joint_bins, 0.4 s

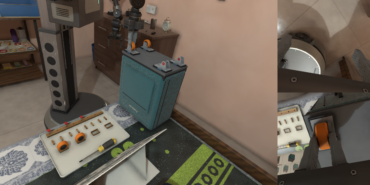R joints 115 14 -108 125 -68 13 -123, 407 -103 939, 1 -2 -100, 60 80 -1, 21. L joints 55 96 -123 123 -25 -26 11, 130 525 673, 0 -1 -100, 100 4 0, 110. Torso joints 673. Base. Camera 566 -1012 1217, -6 83 -55, 97 17 15

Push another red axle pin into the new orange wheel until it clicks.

128 128 128 128 128 128 128 76 128 128 128 128 128 128 128 255 128 128 128 128
